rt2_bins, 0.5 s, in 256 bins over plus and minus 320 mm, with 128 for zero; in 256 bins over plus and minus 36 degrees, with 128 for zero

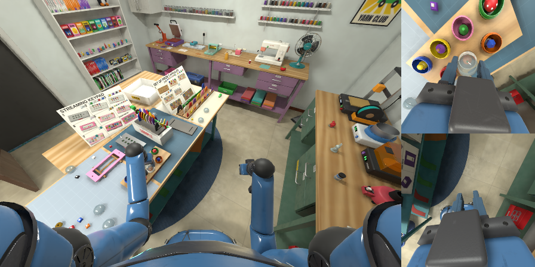R 433 -233 966, 41 0 -91, 0 -100 0, 25. L 498 312 899, 19 4 -98, 23 -97 0, 47. Base. Head 0 49. Camera 109 0 1630, 66 0 -75, 0 -100 0

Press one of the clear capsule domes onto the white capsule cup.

0 128 128 128 128 128 128 188 128 128 123 128 128 128 136 128 128 128 128 128
